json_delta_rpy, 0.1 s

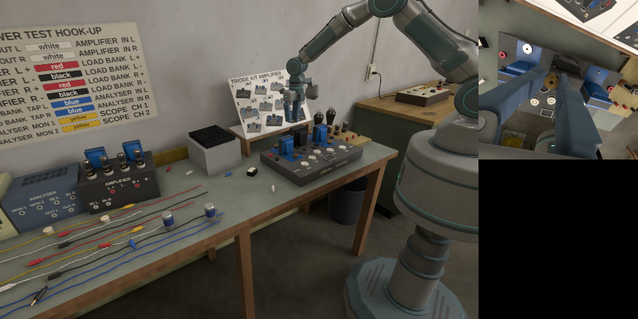R 648 31 174, 1 0 -100, -25 -97 0, 23. Base. Camera 83 1024 589, 61 -63 -49, -74 -67 -7

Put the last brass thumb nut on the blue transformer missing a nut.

{"arm": {"grip": 0.00}, "base": {"forward": -4.6, "left": -18.9, "turn_left": 0.0}}
